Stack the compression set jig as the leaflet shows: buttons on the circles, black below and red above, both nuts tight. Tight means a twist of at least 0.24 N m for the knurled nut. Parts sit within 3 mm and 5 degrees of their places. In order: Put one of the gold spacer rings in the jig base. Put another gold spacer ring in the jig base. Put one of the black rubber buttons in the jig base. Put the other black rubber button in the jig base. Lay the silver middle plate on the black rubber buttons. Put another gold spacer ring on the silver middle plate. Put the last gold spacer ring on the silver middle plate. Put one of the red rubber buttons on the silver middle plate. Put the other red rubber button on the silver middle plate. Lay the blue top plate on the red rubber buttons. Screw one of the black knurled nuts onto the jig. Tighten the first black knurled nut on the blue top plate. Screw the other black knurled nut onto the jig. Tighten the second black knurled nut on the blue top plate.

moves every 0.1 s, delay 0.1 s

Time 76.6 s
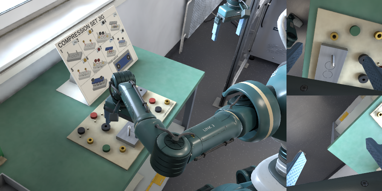C542 R591654516500600500410500457110e665611521 L492700431500600500414500550110e523643362

Le500500500
hold
hold
L500511500500500500460
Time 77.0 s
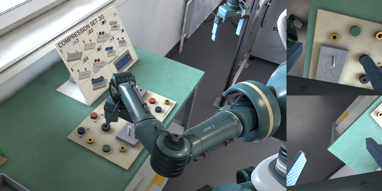C542 R591654516500600500410500457110e665610521 L492700431500600500414500550110e523643362

L500523500500500500460
L500531500500500500460
L500532500500500500460
L500530499500500500460
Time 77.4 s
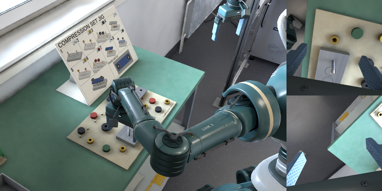C542 R591654516500600500410500457110e665610521 L492710431500600500414500550086e522643363

L500526499500500500460
L500515500500500500465
hold
hold
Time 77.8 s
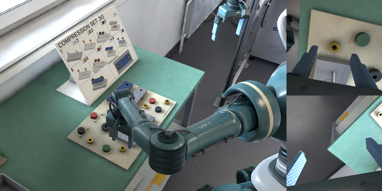C542 R591654516500600500410500457110e665610521 L492719431500600500414500550050e521643365

hold
hold
hold
L500513501
